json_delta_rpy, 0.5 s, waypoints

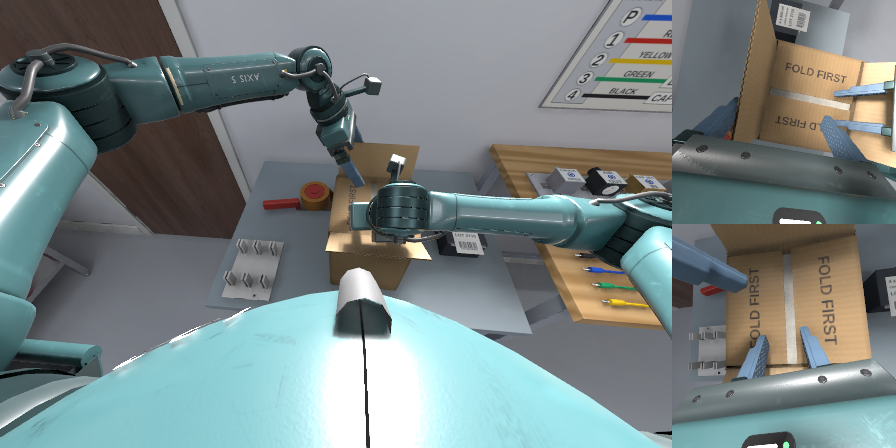R 433 -44 276, 57 9 -82, 13 -99 -2, 44. L 543 -12 339, 1 -47 -88, -100 2 -3, 109. Base. Head 5 52. Camera 103 6 682, 61 5 -79, 8 -100 0

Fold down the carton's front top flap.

{"right": {"position": {"x": -0.4, "y": -0.8, "z": -3.0}, "rotation": {"roll": -0.2, "pitch": 0.5, "yaw": 0.2}}, "left": {"position": {"x": -39.4, "y": 2.1, "z": -48.6}, "rotation": {"roll": 0.0, "pitch": 0.5, "yaw": -0.5}, "grip": 0.56}, "head": {"pan": 0.1, "tilt": 0.0}}
